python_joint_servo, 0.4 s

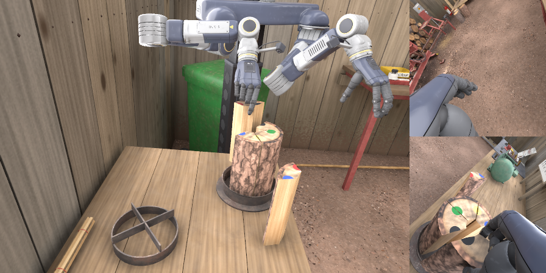R joints 63 101 -77 128 70 -90 84, 413 -221 268, 0 0 -100, 95 -31 0, 29, tips 15 16 124, 14 75 125, 6 45 63, -10 43 56, -22 42 51. L joints -52 70 43 93 -57 -98 -8, 542 78 302, 0 0 -100, -99 -17 0, 96, tips 15 12 123, 21 -106 124, 4 -106 125, -13 -107 122, -28 -104 102. Torso joints 550. Base. Camera 1109 -599 586, -83 28 -48, 29 95 5
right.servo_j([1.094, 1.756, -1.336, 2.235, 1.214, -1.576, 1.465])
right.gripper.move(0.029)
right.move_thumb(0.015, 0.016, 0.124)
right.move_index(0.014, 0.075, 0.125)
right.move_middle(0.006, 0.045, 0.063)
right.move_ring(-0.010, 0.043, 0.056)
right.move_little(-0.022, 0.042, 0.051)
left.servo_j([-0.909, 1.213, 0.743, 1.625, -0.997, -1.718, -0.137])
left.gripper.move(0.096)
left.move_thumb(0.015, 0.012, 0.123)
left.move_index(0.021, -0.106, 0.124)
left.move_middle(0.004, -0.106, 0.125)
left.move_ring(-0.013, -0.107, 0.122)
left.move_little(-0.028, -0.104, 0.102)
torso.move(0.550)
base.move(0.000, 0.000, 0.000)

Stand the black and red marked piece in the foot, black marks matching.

right.servo_j([1.059, 1.730, -1.323, 2.243, 1.200, -1.611, 1.473])
right.gripper.move(0.014)
right.move_thumb(0.017, 0.044, 0.117)
right.move_index(0.018, 0.047, 0.117)
right.move_ring(-0.011, 0.043, 0.055)
right.move_little(-0.021, 0.041, 0.052)
left.servo_j([-0.910, 1.211, 0.744, 1.627, -0.996, -1.718, -0.137])
torso.move(0.551)
